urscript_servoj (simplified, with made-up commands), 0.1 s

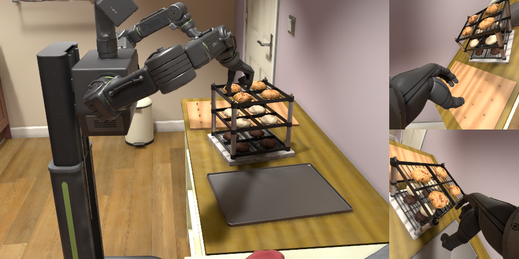R joints 127 43 -103 116 95 -60 42, 468 -65 1127, 0 0 -100, 83 56 0, 42, tips 13 2 100, 13 77 100, 5 36 62, -8 34 54, -18 33 48. L joints 89 104 -56 124 107 -79 5, 353 392 1128, 0 0 -100, -95 32 0, 33, tips 12 -17 105, 20 -62 105, 5 -62 105, -8 -34 55, -18 -33 50. Torso joints 689. Camera 319 -1362 1551, 0 92 -39, 100 -1 -1
right: servoj([2.2139, 0.7449, -1.8027, 2.0251, 1.6607, -1.0529, 0.7391])
right: rq_move(121)
right: set_thumb([0.013, 0.002, 0.100])
right: set_index([0.013, 0.077, 0.100])
right: set_middle([0.005, 0.036, 0.062])
right: set_ring([-0.008, 0.034, 0.054])
right: set_little([-0.018, 0.033, 0.048])
left: servoj([1.5461, 1.8217, -0.9766, 2.1574, 1.8593, -1.3872, 0.0827])
left: rq_move(151)
left: set_thumb([0.012, -0.017, 0.105])
left: set_index([0.020, -0.062, 0.105])
left: set_middle([0.005, -0.062, 0.105])
left: set_ring([-0.008, -0.034, 0.055])
left: set_little([-0.018, -0.033, 0.050])
set_torso([0.689])

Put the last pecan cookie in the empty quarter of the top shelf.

right: servoj([2.2492, 0.9559, -1.8123, 2.1628, 1.6611, -1.1176, 0.7201])
right: rq_move(122)
right: set_middle([0.005, 0.037, 0.062])
right: set_ring([-0.008, 0.034, 0.055])
left: servoj([1.5455, 1.8217, -0.9772, 2.1564, 1.8584, -1.3870, 0.0813])
left: rq_move(153)
left: set_thumb([0.012, -0.018, 0.105])
